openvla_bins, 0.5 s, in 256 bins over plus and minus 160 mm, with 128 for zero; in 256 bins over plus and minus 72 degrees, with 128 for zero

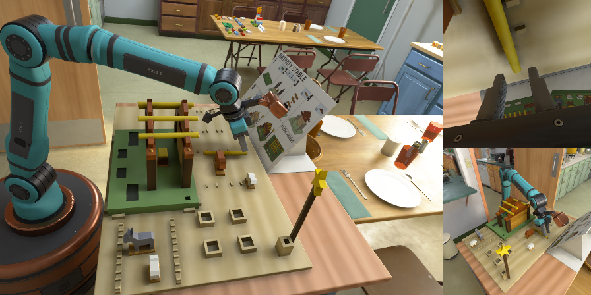R 72 -10 952, 27 72 64, -16 -62 77, 30. Base. Camera 1530, 14 -79 -60

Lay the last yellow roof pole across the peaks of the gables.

130 134 132 128 127 128 69 128 128 128
